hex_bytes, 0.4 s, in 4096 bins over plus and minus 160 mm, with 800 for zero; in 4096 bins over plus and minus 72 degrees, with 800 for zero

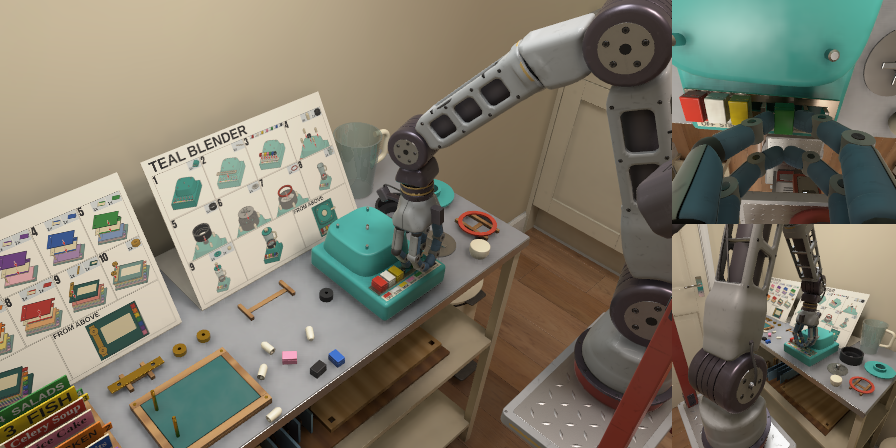R 179 838 920, 11 99 -10, 66 0 75, 13, tips 18 -14 147, 18 15 146, -18 6 143, -18 -7 143. Base. Camera 924, 2 63 77, 100 -2 0

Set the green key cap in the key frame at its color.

80A80183E800800800FF18008008008007F88058007FF801800804802800800800
